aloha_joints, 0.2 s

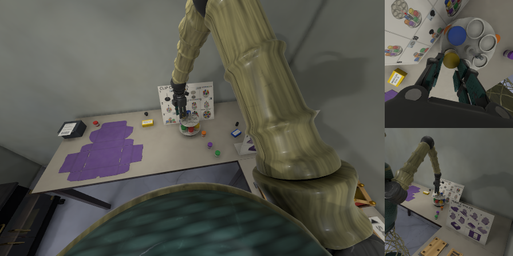R joints 128 -8 9 94 -3 -35 80, 786 -64 170, -1 0 -100, -91 -42 0, 33. Torso joints 717. Base. Camera 126 -15 782, 64 -13 -76, -19 -98 0
[2.243, -0.144, 0.159, 1.632, -0.055, -0.609, 1.396, 0.29, 0.717, 0.000, 0.000, 0.000]

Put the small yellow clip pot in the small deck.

[2.233, -0.144, 0.156, 1.633, -0.056, -0.599, 1.394, 0.26, 0.717, 0.000, 0.000, 0.000]
